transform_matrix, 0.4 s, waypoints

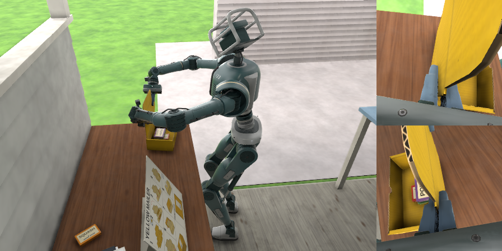R 528 -54 975, -6 71 -70, 100 6 -2, 2. L 516 124 952, -1 -70 -71, -100 -3 4, 6. Base. Camera 80 1438 1839, 12 -82 -56, -99 -14 0
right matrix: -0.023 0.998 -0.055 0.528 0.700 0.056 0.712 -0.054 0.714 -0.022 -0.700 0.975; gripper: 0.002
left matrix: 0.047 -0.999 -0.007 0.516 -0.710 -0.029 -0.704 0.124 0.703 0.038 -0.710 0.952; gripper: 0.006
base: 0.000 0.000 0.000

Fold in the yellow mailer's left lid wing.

right matrix: -0.023 0.999 -0.043 0.529 0.702 0.047 0.711 -0.054 0.712 -0.014 -0.702 0.975; gripper: 0.028
left matrix: 0.056 -0.998 -0.005 0.515 -0.711 -0.037 -0.702 0.124 0.701 0.043 -0.712 0.952; gripper: 0.000
